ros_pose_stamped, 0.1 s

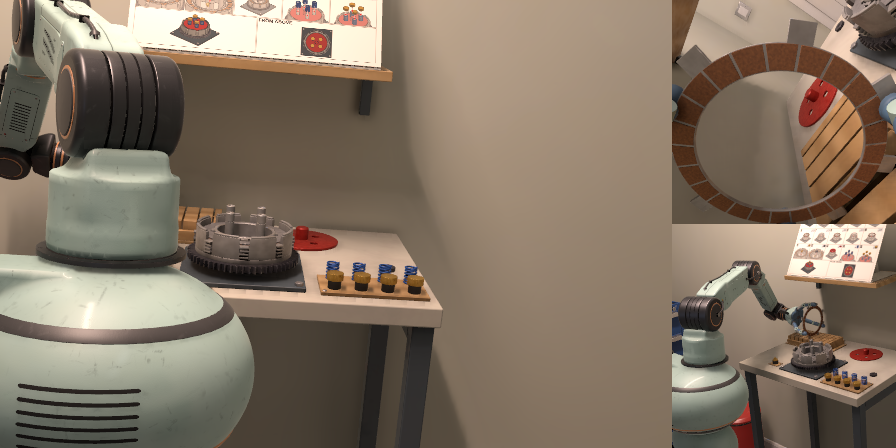R 565 3 111, 1 -100 -8, -1 8 -100, 132, tips 0 -79 147, 63 37 148, -60 36 148. Base. Camera -1035 -135 431, 97 -11 -24, -9 -99 9
pose: {position: {x: 0.5648, y: 0.0030, z: 0.1111}, orientation: {x: -0.006, y: 0.735, z: -0.678, w: 0.002}}
gripper: {position: 0.1315}
thumb: {thumb_x: 0.0000, thumb_y: -0.0789, thumb_z: 0.1468}
index: {index_x: 0.0631, index_y: 0.0368, index_z: 0.1479}
middle: {middle_x: -0.0595, middle_y: 0.0355, middle_z: 0.1485}
base: {forward: 0.0000, left: 0.0000, turn_left: 0.000}

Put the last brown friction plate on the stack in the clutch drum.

pose: {position: {x: 0.5367, y: 0.0022, z: 0.1300}, orientation: {x: -0.005, y: 0.740, z: -0.673, w: 0.003}}
gripper: {position: 0.1164}
thumb: {thumb_x: 0.0010, thumb_y: -0.0604, thumb_z: 0.1510}
index: {index_x: 0.0426, index_y: 0.0176, index_z: 0.1509}
middle: {middle_x: -0.0421, middle_y: 0.0239, middle_z: 0.1504}
base: {forward: -0.0001, left: -0.0001, turn_left: 0.000}
